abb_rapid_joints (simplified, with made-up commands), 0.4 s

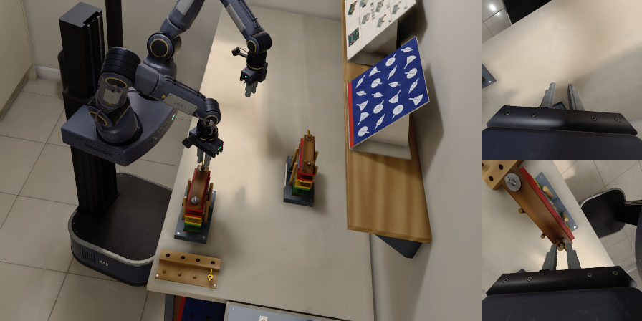R joints 8 22 20 111 -33 57 -42, 411 -189 212, 0 0 -100, -96 28 0, 18. L joints 6 21 16 105 -29 62 10, 430 202 241, 0 0 -100, 26 96 0, 24. Torso joints 569. Base. Camera 822 -1353 1535, -16 67 -72, 92 36 13
T_ROB_R: MoveAbsJ [8.1,22.4,20.1,111.3,-33.3,56.5,-41.9], v10, fine, tool0;
T_ROB_R: g_MoveTo 17.6;
T_ROB_L: MoveAbsJ [5.6,20.9,16.4,105.3,-29.4,61.7,10.4], v10, fine, tool0;
T_ROB_L: g_MoveTo 23.6;
Set_torso [569.4];
Set_base [0.0,0.0,0.0];

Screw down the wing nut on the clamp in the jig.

T_ROB_R: MoveAbsJ [10.6,24.1,22.2,112.0,-35.4,54.9,-56.8], v40, fine, tool0;
